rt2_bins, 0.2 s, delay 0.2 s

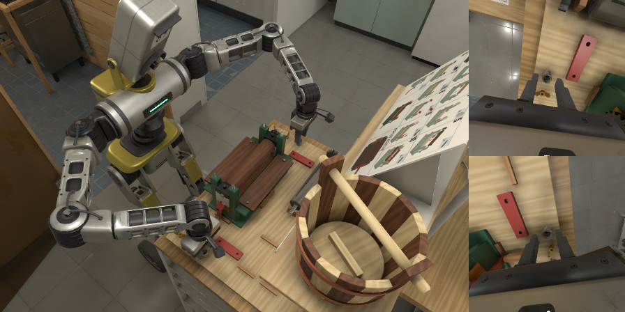R 464 -199 948, 0 0 -100, 4 -100 0, 35. L 441 351 947, 0 0 -100, 4 -100 0, 35. Base. Camera 819 -457 1932, -41 47 -79, 77 64 -2

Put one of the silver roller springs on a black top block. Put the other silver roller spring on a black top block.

0 128 128 121 128 128 128 175 128 128 122 128 128 128 175 128 128 128
